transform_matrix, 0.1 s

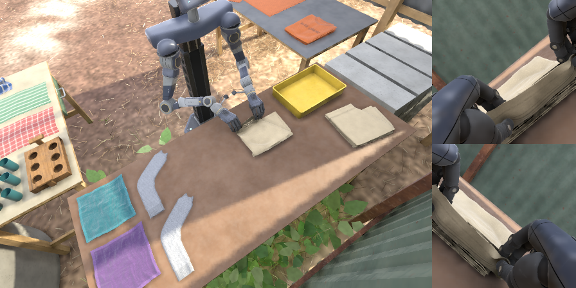R 527 -44 837, 52 15 -84, 81 23 54, 0, tips 16 50 121, 22 60 127, 3 56 125, -13 51 122, -27 53 109. L 525 98 836, 54 -14 -83, -81 19 -56, 0, tips 17 -46 122, 21 -61 126, 4 -59 125, -13 -54 122, -28 -56 110. Base. Camera 1219 -494 1959, -50 21 -84, 51 85 -9
right matrix: -0.272 0.809 0.521 0.527 0.962 0.226 0.151 -0.044 0.004 0.543 -0.840 0.837; gripper: 0.000; thumb: 0.016 0.050 0.121; index: 0.022 0.060 0.127; middle: 0.003 0.056 0.125; ring: -0.013 0.051 0.122; little: -0.027 0.053 0.109
left matrix: -0.238 -0.807 0.541 0.525 -0.971 0.193 -0.139 0.098 0.008 -0.559 -0.829 0.836; gripper: 0.000; thumb: 0.017 -0.046 0.122; index: 0.021 -0.061 0.126; middle: 0.004 -0.059 0.125; ring: -0.013 -0.054 0.122; little: -0.028 -0.056 0.110
base: 0.000 0.000 0.000

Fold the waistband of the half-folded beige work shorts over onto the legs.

right matrix: -0.272 0.819 0.506 0.526 0.962 0.227 0.149 -0.044 0.007 0.527 -0.850 0.837; thumb: 0.015 0.042 0.123; index: 0.021 0.055 0.125; middle: 0.004 0.057 0.125; ring: -0.013 0.057 0.122; little: -0.028 0.059 0.109
left matrix: -0.238 -0.817 0.526 0.523 -0.971 0.192 -0.141 0.097 0.014 -0.544 -0.839 0.836; thumb: 0.015 -0.040 0.123; index: 0.021 -0.057 0.124; middle: 0.004 -0.059 0.124; ring: -0.013 -0.060 0.122; little: -0.028 -0.062 0.110
